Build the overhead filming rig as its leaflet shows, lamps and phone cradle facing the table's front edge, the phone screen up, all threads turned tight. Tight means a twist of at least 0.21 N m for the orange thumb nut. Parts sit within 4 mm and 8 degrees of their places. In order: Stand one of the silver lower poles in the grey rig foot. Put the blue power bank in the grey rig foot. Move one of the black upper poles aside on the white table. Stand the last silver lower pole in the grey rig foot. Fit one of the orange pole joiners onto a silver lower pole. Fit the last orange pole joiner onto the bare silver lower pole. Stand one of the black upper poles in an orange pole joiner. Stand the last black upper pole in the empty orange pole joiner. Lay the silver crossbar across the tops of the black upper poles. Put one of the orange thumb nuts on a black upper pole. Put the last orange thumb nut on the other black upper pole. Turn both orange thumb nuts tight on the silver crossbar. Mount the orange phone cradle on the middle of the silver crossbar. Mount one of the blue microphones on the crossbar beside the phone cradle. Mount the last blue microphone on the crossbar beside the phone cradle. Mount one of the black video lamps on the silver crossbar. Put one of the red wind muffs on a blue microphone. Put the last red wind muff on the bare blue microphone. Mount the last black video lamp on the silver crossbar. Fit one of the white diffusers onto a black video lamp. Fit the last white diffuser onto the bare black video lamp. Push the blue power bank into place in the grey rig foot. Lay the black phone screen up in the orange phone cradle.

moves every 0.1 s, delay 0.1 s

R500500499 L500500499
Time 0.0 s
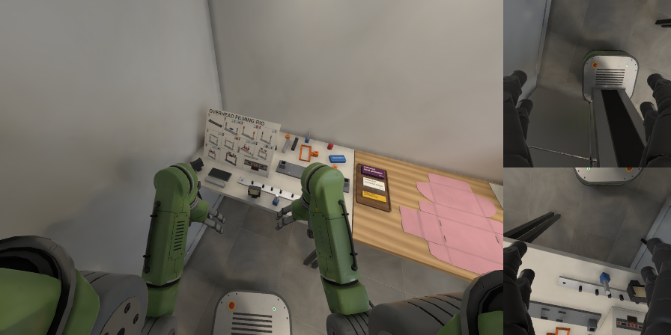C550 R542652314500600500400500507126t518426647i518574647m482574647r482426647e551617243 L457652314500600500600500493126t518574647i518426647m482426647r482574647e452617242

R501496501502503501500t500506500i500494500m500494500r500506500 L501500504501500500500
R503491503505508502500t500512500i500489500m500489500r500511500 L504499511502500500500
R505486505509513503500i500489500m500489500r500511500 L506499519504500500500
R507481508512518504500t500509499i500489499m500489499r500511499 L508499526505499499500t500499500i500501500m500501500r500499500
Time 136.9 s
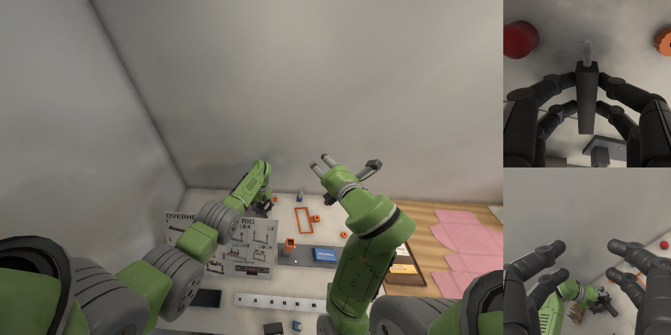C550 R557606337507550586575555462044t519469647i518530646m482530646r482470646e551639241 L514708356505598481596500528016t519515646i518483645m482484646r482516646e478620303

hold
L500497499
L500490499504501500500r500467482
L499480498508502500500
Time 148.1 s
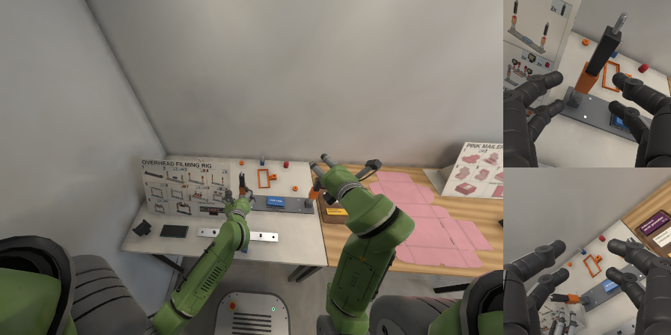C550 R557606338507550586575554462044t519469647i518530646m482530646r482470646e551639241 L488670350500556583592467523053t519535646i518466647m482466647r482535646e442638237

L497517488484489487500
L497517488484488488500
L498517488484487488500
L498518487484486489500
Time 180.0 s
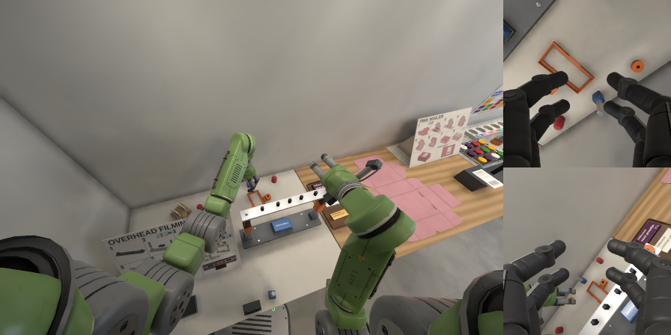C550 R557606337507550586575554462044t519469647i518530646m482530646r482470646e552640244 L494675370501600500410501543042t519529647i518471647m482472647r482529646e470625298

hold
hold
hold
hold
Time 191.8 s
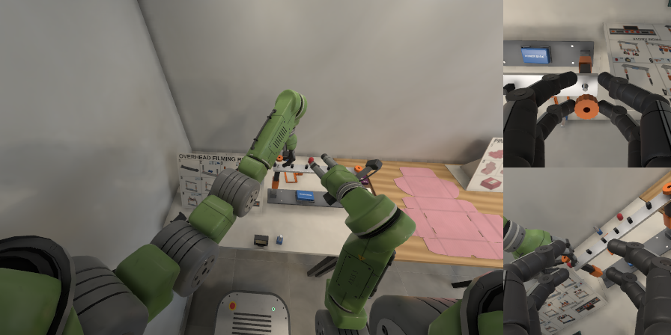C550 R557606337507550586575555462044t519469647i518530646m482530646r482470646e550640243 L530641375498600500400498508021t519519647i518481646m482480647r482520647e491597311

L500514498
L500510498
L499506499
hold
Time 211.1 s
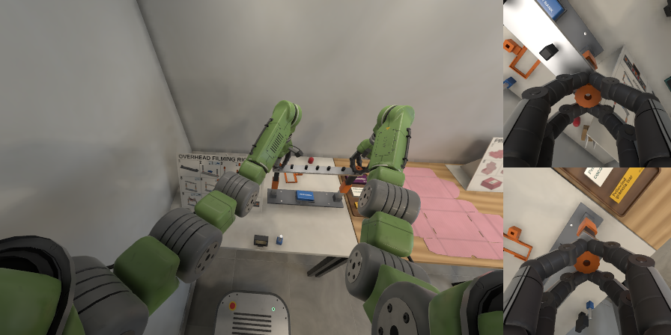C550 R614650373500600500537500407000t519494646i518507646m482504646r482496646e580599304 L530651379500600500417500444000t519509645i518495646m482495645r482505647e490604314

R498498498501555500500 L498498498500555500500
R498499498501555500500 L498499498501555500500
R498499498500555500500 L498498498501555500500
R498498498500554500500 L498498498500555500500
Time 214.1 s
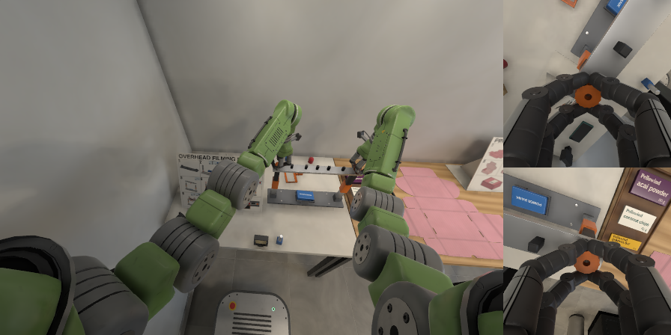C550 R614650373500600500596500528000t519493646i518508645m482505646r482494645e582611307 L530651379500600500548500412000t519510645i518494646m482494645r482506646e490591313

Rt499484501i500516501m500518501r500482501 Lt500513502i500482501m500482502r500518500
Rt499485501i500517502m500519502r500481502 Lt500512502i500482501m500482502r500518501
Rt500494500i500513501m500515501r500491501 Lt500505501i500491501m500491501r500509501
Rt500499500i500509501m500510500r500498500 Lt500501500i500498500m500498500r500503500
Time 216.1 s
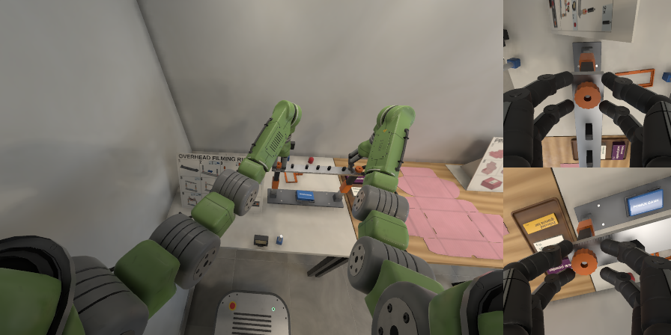C550 R614650373500600500401500513029t518478646i518523646m482523646r482477646e581606305 L530651379500600500491500600030t519523646i518477646m482477647r482523647e490601313

R498499498500446499500 L498499498500446500500
R498499498500446499500 L498500498500446500500
R499498499499446500500 L498499498500446500500
R499499498499446500500 L498498499500446500500
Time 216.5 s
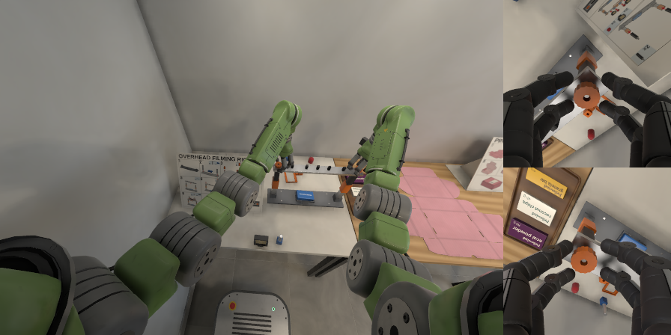C550 R614650373500600500422500437029t518478646i518523646m482523646r482477646e581604305 L530651379500600500422500562030t519523646i518477646m482477647r482523647e490603314

R499498498500445500500 L498499499500445499500
R498499498500445500500 L498499498500445499500
R498498499500446499500 L498499497500446500500
R498498498500446499500 L499498498500446500500
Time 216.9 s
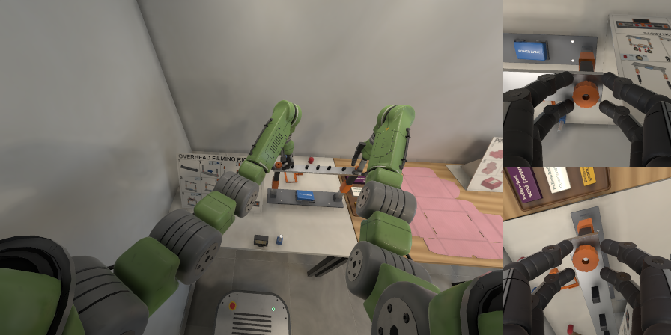C550 R614650373500600500493500400029t518478646i518523646m482523646r482477646e580600304 L530651379500600500401500486030t519523646i518477646m482477647r482523647e490604314

R499499498500446500500 L499499498500446500500
R499499498500446500500 L498499498500445499500
R499498499500446500500 L498499498500445499500
R498499499500446500500 L498499498499446500500
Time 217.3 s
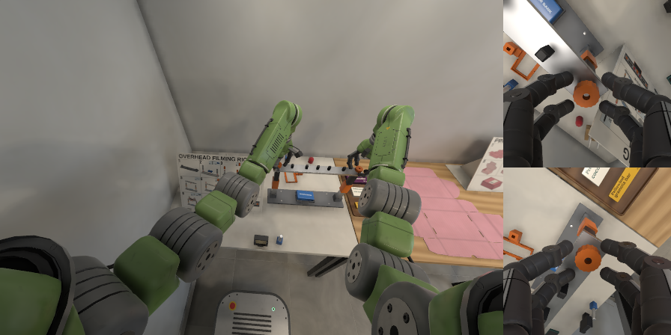C550 R614650373500600500567500426029t518478646i518523646m482523646r482477646e580597303 L530651379500600500443500418030t519523646i518477646m482477647r482523647e490605314

R498498499500447500500 L498499498499447500500
R499499498500464500500 L498499498500464500500
R499498498500485500500 L498498499501486500500
L499498498
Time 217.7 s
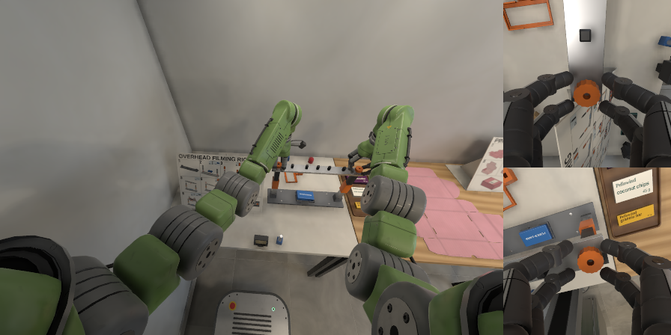C550 R614650373500600500595500469029t518478646i518523646m482523646r482477646e580594303 L530651379500600500491500400030t519523646i518477646m482477647r482523647e491604314

Rt500501500i500499500m500499500r500501500 L499499498500500500500t500499500i500501500m500502500r500498500
Rt500505500i500495500m500495500r500504500 Lt500495500i500505500m500505500r500495500
hold
Rt500504500i500495500m500495500r500504500 Lt500495500i500505500m500505500r500495500
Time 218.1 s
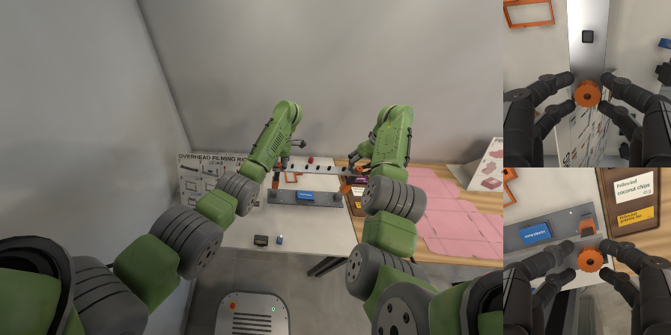C550 R614650373500600500596500470024t518480646i518520647m482521647r482479646e580594303 L530651379500600500492500400025t519520646i518479647m482480647r482520647e491604314

Rt500504500i500495500m500495500r500504500 Lt500495500i500505500m500505500r500495500
Rt500504500i500495500m500495500r500504500 Lt500495500i500505500m500505500r500495500
Rt500504500i500495500m500495500r500504500 Lt500495500i500505500m500505500r500495500
Rt500504500i500495500m500495500r500504500 Lt500495500i500505500m500505500r500495500
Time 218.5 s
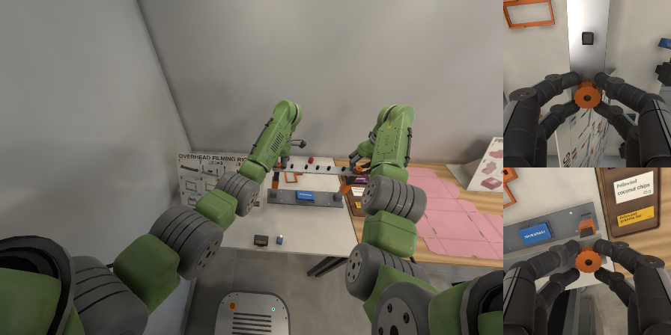C550 R614650373500600500595500470012t518486646i518514647m482514647r482484646e580594303 L530651379500600500491500400012t519513646i518486647m482486647r482514647e491604314

Rt500504500i500495500m500495500r500504500 Lt500495500i500505500m500505500r500495500
Rt500504500i500495500m500495500r500504500 Lt500495500i500505500m500505500r500499500
Rt500499500i500494500m500495500r500505500 Lt500495500i500505500m500506500
Rt500499500i500494500m500494500r500505500 Lt499500500i500506499m500501499
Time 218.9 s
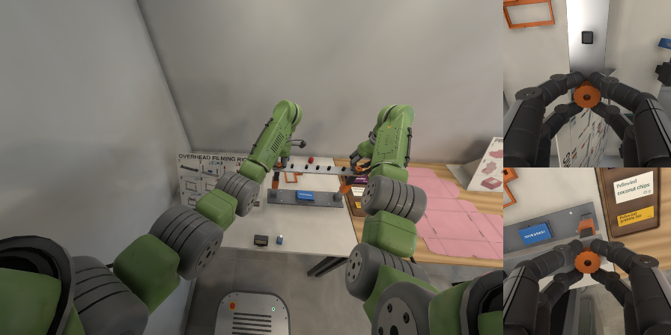C550 R614650373500600500595500470006t518488647i518510647m482510647r482489646e580594303 L530651379500600500491500400003t519508647i518490647m482490647r482513647e491604314

Ri500494499m500494499r500505500 Li500506499m500500499
Ri500495499r500505500 Lt500496498i500506497m500507497r500492497
Rm500496499r500506500 L498499498t500490496i500510495m500514495r500486494
Rt500506498i500491496m500492497r500507497 Lt500487494i500515492m500519491r500481491
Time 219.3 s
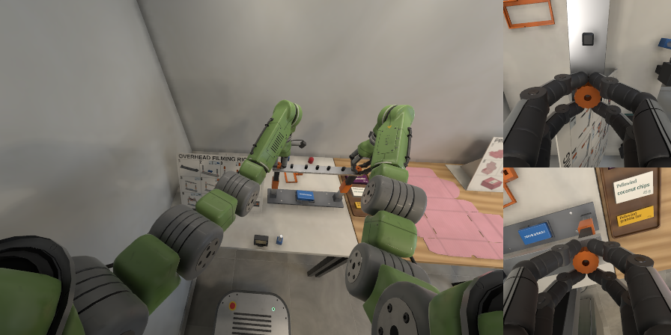C550 R614650373500600500595500470005t518486647i518508648m482507647r482491648e580594303 L530651379500600500491500400000t519508646i518493646m482492646r482511646e491604314

Rt500510496i500485493m500486493r500513493 Lm500517492
Rt500514494i500480490m500481490r500518490 Lr500486494
R499499498500501499500t500511495m500483491 L498498498500501499500
R499498498501518499500 L498498498500518499500
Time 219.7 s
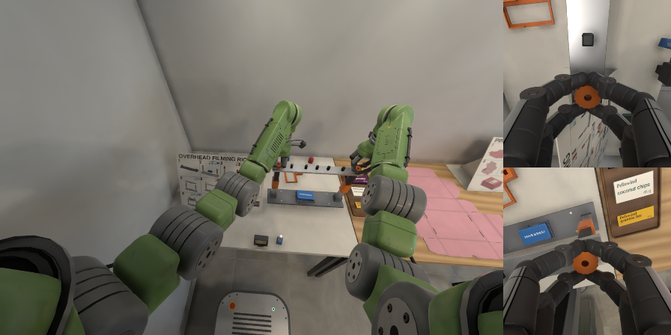C550 R614651373500600500595500469000t519492645i518504646m482503645r482493646e580594303 L530651379500600500491500400000t519506646i518494646m482494646r482508645e490604314

R498498498501540500500r500516492 L498498498501540500500
R498498498500552500500 L498498497501551500500
R498498498500554500500 L498498497500554500500
R499498499501554500500 L498498498500555500500
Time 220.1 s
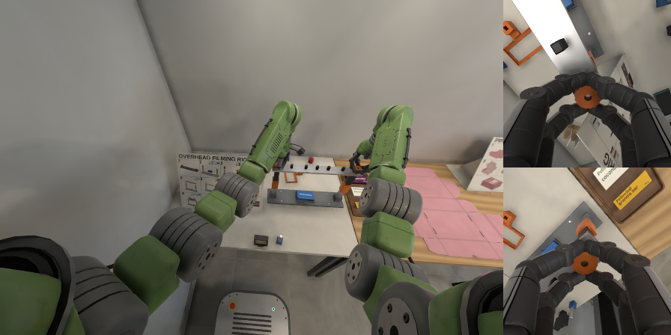C550 R614650373500600500554500416000t519492645i518503646m482503645r482493646e580598303 L530651379500600500430500429000t519505645i518494645m482496645r482507645e490604314

R499498499501554500500 L498498498500555500500
R499498498500554500500 L498498498501554500500
R498498498500555500500 L498498498501554500500
R498498498500555500500 L498498498500555500500
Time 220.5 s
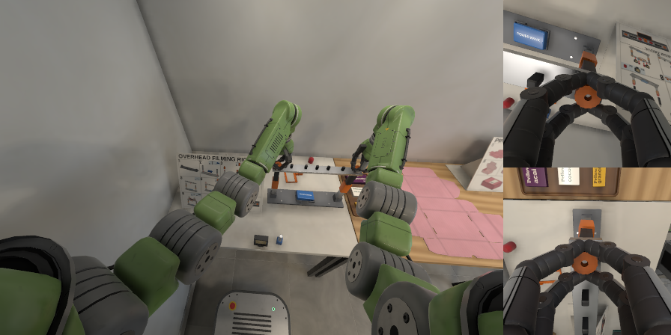C551 R614650373500600500476500403000t519492645i518503646m482503645r482493646e580602304 L530651379500600500400500502000t519505645i518494645m482496645r482507645e490604313

R498498498501554500500 L498499498500555500500
R499498498501554500500 L498499498500554500500
R499498498500555500500 L498498497501554500500
R499498498500555500500 L498498498501555500500
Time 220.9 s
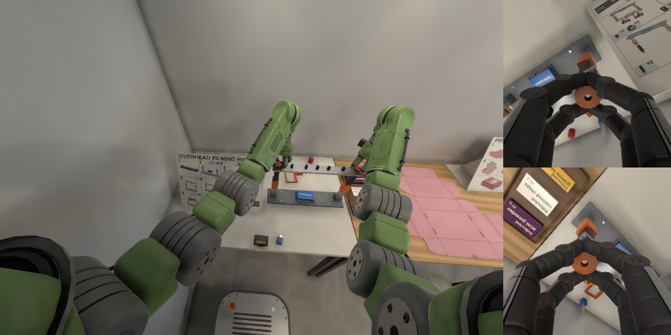C550 R614651373500600500413500451000t519492645i518503646m482503645r482493646e581605304 L530651379500600500433500574000t519505645i518494645m482496645r482507645e490602313

R498498498500554500500 L498498498500555500500
R498498498500554500500 L498498498500554500500
R498498499500555500500 L498498498501554500500
R499499498500555500500 L499498498501555500500
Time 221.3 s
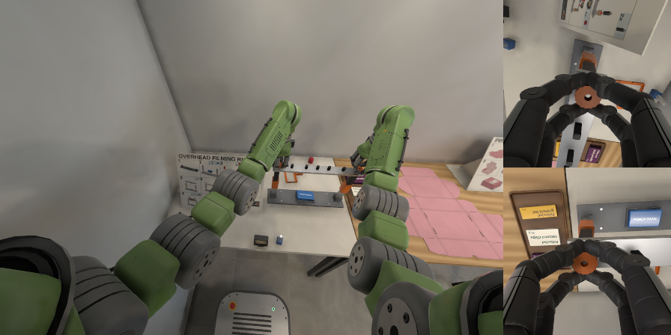C551 R614651373500600500404500529000t519492645i518503646m482503645r482493646e581607305 L530651379500600500507500600000t519505645i518494645m482496645r482507645e490600313

R499498498501554500500 L499499498500555500500
R498498497501554500500 L498499498500555500500
R498498498500555500500 L498498498501554500500
R498498498500555500500 L498498498501554500500
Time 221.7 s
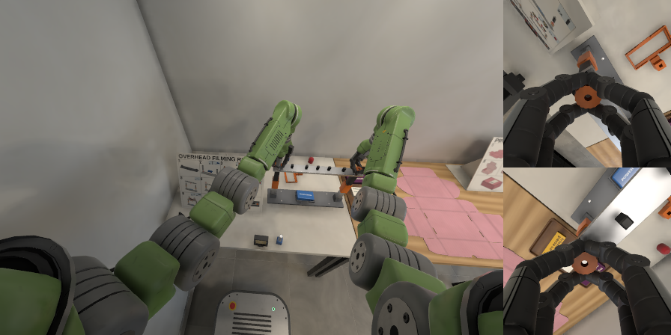C550 R614651373500600500456500590000t519492645i518503646m482503645r482493646e581610306 L530651379500600500578500563000t519505645i518494645m482496645r482507645e490598313

R498498498501554500500 L498498498500555500500
R499498498501554500500e501500501 L498498498500555500500e500495502
R498498498500554500500 L498498498500554499500
R498498497500555500500 L498499498500554500500
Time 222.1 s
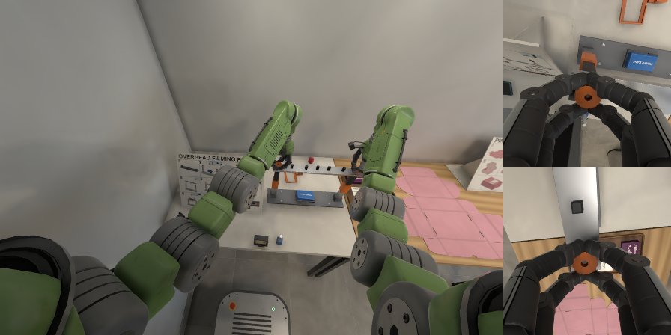C551 R614651373501600500535500594000t519492645i518503646m482503645r482493646e581610306 L530651379500600500599500486000t519505645i518494645m482496645r482507645e490596313

R498498498501555500500 L498499498501554500500
R499498498501555500500 L499498498501555500500
R498498498501553500500 L499498498500554500500
R498498498500536500500 L498498498500536500500
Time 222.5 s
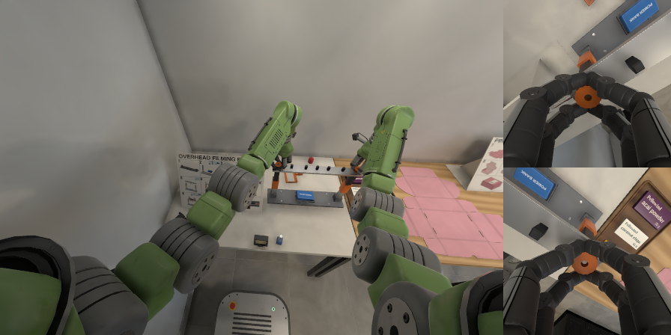C550 R614651373501600500592499540000t519492645i518503646m482503645r482493646e581612306 L530651379499600500559500419000t519505645i518494645m482496645r482507645e490592312

R498498498500515500500 L498498498500515499500
hold
hold
Ri500485492m500486493 Lt499491496r500487494
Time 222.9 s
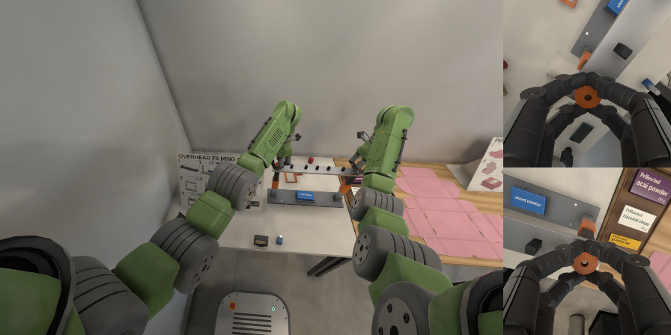C551 R614651373500600500596500527000t519492645i518503646m482503645r482493646e581611306 L530651379500600500547500412000t519505645i518494645m482496645r482507645e489592312

Rt499505497i500491494m500491495r500510494 Lt499496498i500509496m500508496r500492496
Rt499495500i500505499m500505500r500497499 Lt499507500i500496499m500495499r500503499
Rt499487501i500517500m500517501r500486500 Lt499516501i500485501m500484501r500513501
Rt499486502i500519501m500519501r500484501 Lt499517501i500483501m500482501r500515501
Rt500488501i500519501m500520501r500483501 Lt499516501i500483502m500482502r500516502
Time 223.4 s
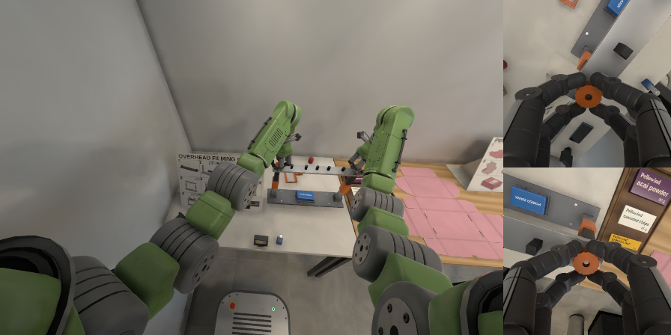C551 R614651373500600500596500527011t518484646i518511646m482510645r482487645e581612306 L530651379500600500548500412010t519514646i518488645m482488645r482513645e489592312

Rt500495501i500514501m500515501r500492501 Lt500510501i500492501m500492501r500511501
Rt500499500i500510500m500511500r500498500 Lt500506500i500498500m500498500r500507501
R499499498500498500500t500501500i500501500m500501500 L499500498500498500500t500499500m500501500r500501500
R498499498500482500500i500496500m500496500 L499500498500481500500t500496500r500497500
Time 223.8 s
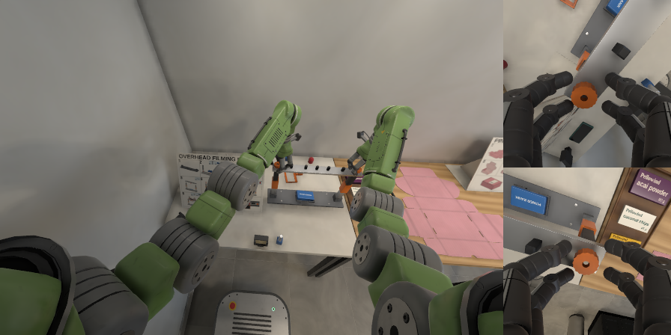C550 R614651373500600500596500529035t518477647i518528646m482528646r482476646e582611307 L530651379500600500549500413034t518527647i518477647m482477646r482527647e490592312

R498498498500461500500m500494500r500501500 L498499498500460500500r500496500
R498498498500448500500 L498499498500449500500
R499498498500445500500i500498500 L498499499500446500500
R499499497500446499500 L498499498500446500500
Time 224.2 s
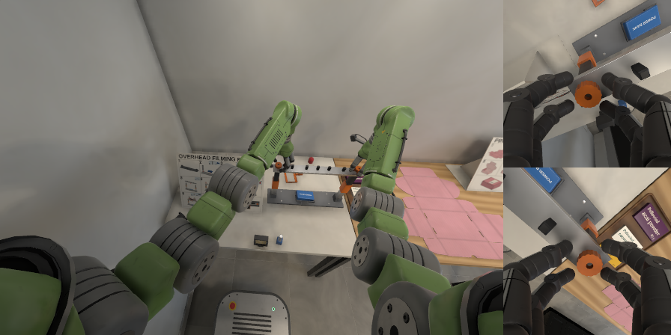C550 R614651373500600500556500583030t518477647i518523646m482523646r482477646e582611306 L530651379500600500593500463030t518523647i518477647m482477646r482523647e490595313

R498499497499446499500 L498499498500446500500
R498498498499445500500 L498499498500445500500
R499498499500445500500 L499498498500445500500
R499498498500446500500 L499499498500446500500
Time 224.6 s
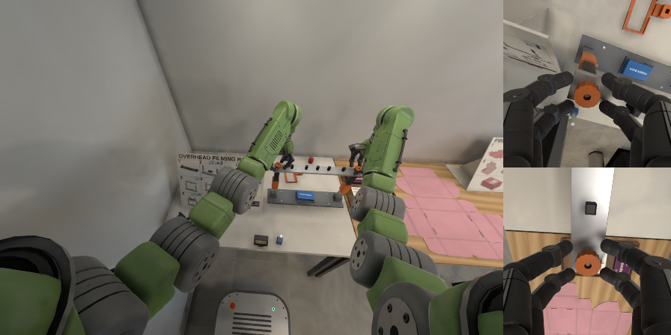C550 R614651373500600500488500599029t518477647i518523646m482523646r482477646e581610306 L530651379500600500594500533030t518523647i518477647m482477646r482523647e490598313

R498498498499446500500 L498499498500446500500
R498499498499445500500 L498499499500446500500
R499499498500446500500 L498499499500445500500
R499499498500446500500 L498499498500445500500
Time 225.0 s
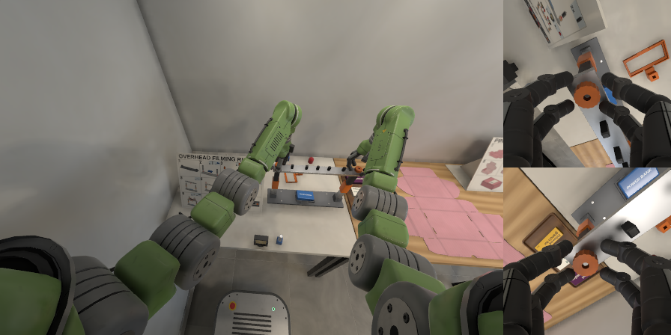C550 R614651373500600500414500551029t518477647i518523646m482523646r482477646e581608305 L530651379500600500531500595030t518523647i518477647m482477646r482523647e490600313

R499498498500446499500 L498499498500446500500
R498498499500445499500 L499499498500446499500
R498499498500445500500 L499499498500445499500
R498499498500445500500e501497501 L498499498500445500500e500499502
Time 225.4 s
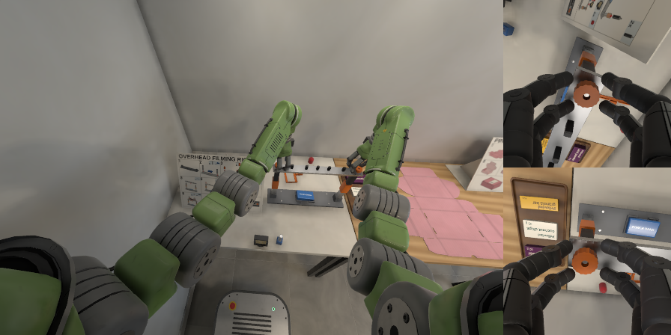C550 R614651373500600500404500472029t518477647i518523646m482523646r482477646e581606305 L530651379500600500452500588030t518523647i518477647m482477646r482523647e490603313

R499498498500446500500 L498499498500446500500
R499498499500446500500 L498499498499446500500
R499498498500446499500 L498499498499445500500
R498499498500446499500 L499498499500446500500
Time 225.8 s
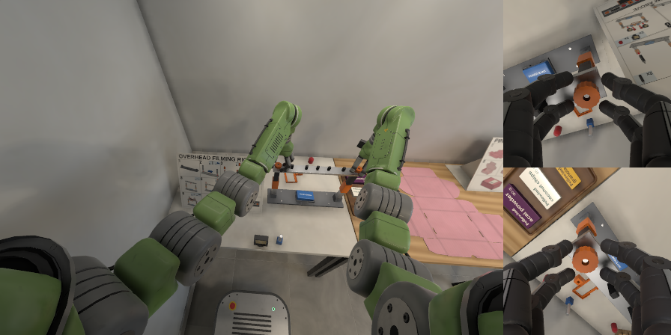C550 R614651373500600500454500411029t518477647i518523646m482523646r482477646e581604304 L530651379500600500403500525030t518523647i518477647m482477646r482523647e490603314

R498499498500445500500 L499499498500446500500
R498498498500446500500 L498499498500446500500
R499499498500446499500 L498499498500445500500
R499499499500445499500 L498499498500445500500
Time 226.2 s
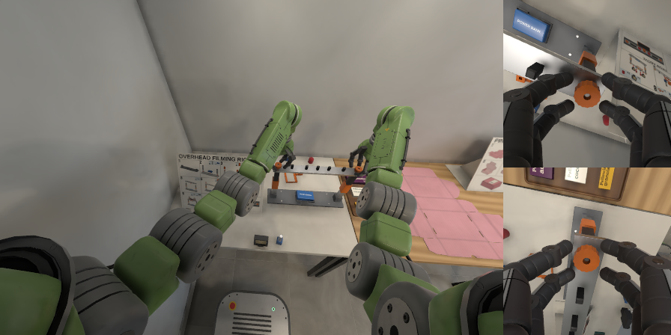C550 R614651373500600500533500406029t518477647i518523646m482523646r482477646e580601304 L530651379500600500415500447030t518523647i518477647m482477646r482523647e491604314

R498498499499445500500 L498499498500446500500
R498498498499446500500 L498498498501446500500
R499499498500447500500 L498499498500447500500
R499499498500464500500 L498499498500464499500
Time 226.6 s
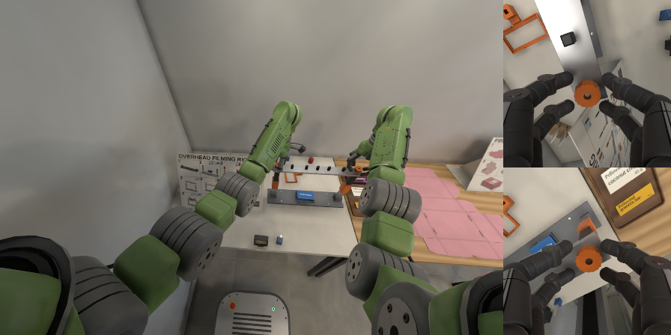C550 R614651373500600500591500459029t518477647i518523646m482523646r482477646e580597303 L530651379500600500479500402030t518523647i518477647m482477646r482523647e491604314

R499498499500485500500 L498499498500485499500
hold
Rt500501500i500499500m500499500r500501500 Lt500498500i500501500m500501500r500498500
Rt500505500i500495500m500496500r500504500 Lt500495500i500505500m500504500r500495500
